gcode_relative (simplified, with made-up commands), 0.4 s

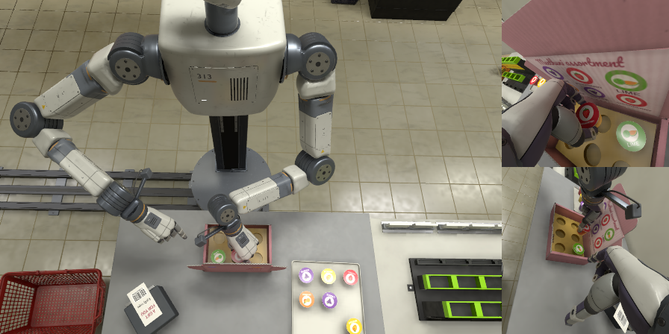R 410 -194 963, 0 0 -100, 50 87 0, 72, tips 15 -12 123, 15 106 124, 6 44 75, -10 40 66, -21 39 60. L 492 25 893, 8 -8 -99, -73 -68 0, 24, tips 15 -19 124, 15 -72 125, 6 -45 62, -10 -42 56, -22 -42 51. Base. Camera 635 17 1987, -38 5 -92, 4 100 4

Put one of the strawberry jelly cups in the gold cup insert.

T1 G91 G1 X0.0 Y0.0 Z0.0 A0.0 B0.0 C0.0 S71.5
T2 G91 G1 X0.7 Y-2.6 Z-5.9 A0.0 B0.0 C0.0 S9.2
